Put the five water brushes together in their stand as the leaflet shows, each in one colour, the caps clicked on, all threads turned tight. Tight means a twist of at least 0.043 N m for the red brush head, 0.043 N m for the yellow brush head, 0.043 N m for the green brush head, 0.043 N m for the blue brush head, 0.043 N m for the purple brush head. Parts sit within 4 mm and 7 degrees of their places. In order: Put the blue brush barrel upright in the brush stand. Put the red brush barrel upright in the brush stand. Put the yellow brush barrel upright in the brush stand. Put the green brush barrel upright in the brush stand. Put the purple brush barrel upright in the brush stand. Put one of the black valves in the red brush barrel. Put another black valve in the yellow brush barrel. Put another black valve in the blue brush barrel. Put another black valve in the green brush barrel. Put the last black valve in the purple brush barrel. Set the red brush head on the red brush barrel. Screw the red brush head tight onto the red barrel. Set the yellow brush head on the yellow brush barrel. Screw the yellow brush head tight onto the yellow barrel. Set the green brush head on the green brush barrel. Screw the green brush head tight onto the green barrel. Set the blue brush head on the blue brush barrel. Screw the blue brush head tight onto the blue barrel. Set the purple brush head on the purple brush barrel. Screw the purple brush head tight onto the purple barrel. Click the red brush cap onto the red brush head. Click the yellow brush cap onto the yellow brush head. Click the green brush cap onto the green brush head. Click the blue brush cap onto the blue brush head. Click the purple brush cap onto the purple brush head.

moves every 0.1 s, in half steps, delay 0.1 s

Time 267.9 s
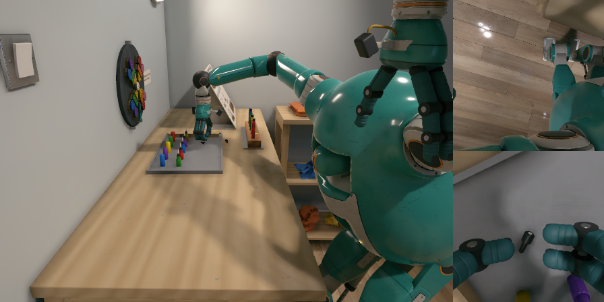C520 R480603557502600499468500405022t500480629i512519630m488519630e551531573 L562534358500600500474500597126t500575645i512426647m488426647e599513305

R503504501503482503500
R503508501503486501500
R503510501
R501512502
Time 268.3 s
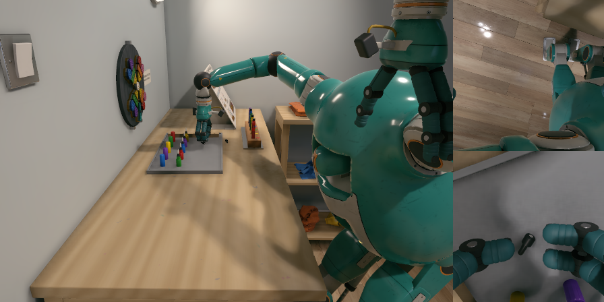C520 R480604557500600501476501403022t500480629i512519630m488519630e552531573 L562534358500600500474500597126t500575645i512426647m488426647e599513305

R500512500
R500512500
R500512500
R500510500
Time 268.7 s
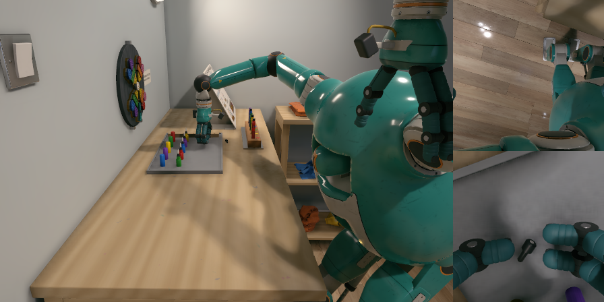C520 R480607557500600501476501403022t500480629i512519630m488519630e551531573 L562534358500600500474500597126t500575645i512426647m488426647e599513305

R500510500
R500510500
hold
R500502500
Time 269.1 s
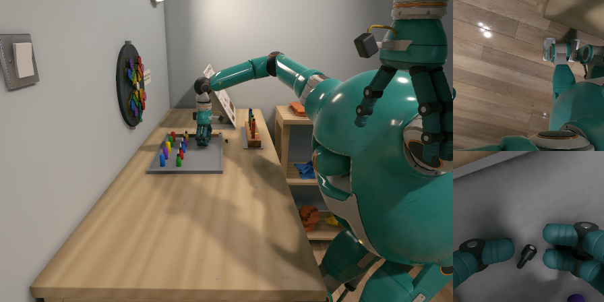C520 R480609557501600501476501403022t500480629i512519630m488519630e551531573 L562534358500600500474500597126t500575645i512426647m488426647e599513305

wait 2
Rt500505500i500495500m500496500
hold
Rm500496500
Rt500503500i500495500m500496500
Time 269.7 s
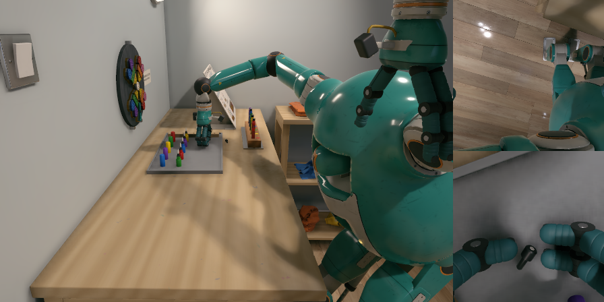C520 R480609557500600501476501403015t500484629i512516630m488516630e551531573 L562534358500600500474500597126t500575645i512426647m488426647e599513305

Ri500495500m500496500
Rt500503500i500495500m500496500
Rt500503500i500495500m500496500
Rt500504500i500495500m500496500
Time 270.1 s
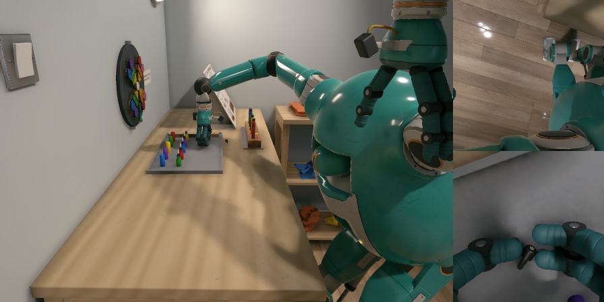C520 R480609557500600501476501403007t500487629i512510630m488512630e551531573 L562534358500600500474500597126t500575645i512426647m488426647e599513305

Rt500504500i500495500m500495500
Rt500500499i500500499m500499500
R500502500t500501498i500500499m500498498
R500504500t500503497i500500499m500497498
